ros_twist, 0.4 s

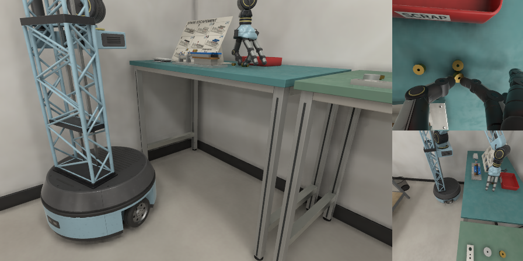R 448 -653 876, 0 0 -100, -43 -90 0, 9, tips 0 -17 171, 30 116 164, 0 15 174, -30 115 164. Base. Camera -734 -1065 951, 81 47 -35, 50 -86 1

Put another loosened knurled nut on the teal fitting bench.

twist: {linear: {x: 0.000, y: 0.000, z: 0.079}, angular: {x: 0.00, y: 0.00, z: 0.00}}
gripper: {position: 0.010}
thumb: {thumb_x: 0.000, thumb_y: -0.057, thumb_z: 0.026}
index: {index_x: 0.000, index_y: -0.022, index_z: 0.014}
middle: {middle_x: 0.000, middle_y: 0.073, middle_z: 0.038}
ring: {ring_x: 0.000, ring_y: -0.022, ring_z: 0.014}
cmd_vel: {linear: {x: 0.000, y: 0.000}, angular: {z: 0.000}}
